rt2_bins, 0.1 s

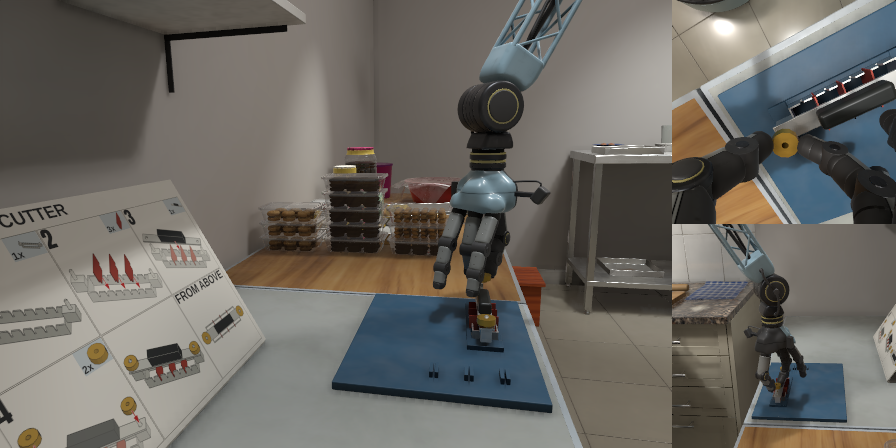R 617 -233 90, 0 0 -100, 80 60 0, 21, tips 0 -22 175, 30 95 176, 0 22 178, -30 95 176. Camera 1005 537 334, -16 -97 -19, -99 17 -2

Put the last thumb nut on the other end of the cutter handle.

0 129 127 126 128 128 128 245 128 128 128 128 128 128 128 128 128 128 128 128
